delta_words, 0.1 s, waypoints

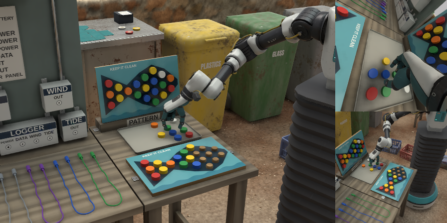R 27 807 1529, 0 100 0, -100 0 -4, 28, tips 15 17 124, 15 76 125, 7 44 74, -10 40 66, -21 39 60. Base. Camera 850, 0 44 90, 100 -1 0

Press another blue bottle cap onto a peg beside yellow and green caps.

R right 0 tipaway 0 close 1t500501500i500500500m500500500r500500500l500500500 B500500500
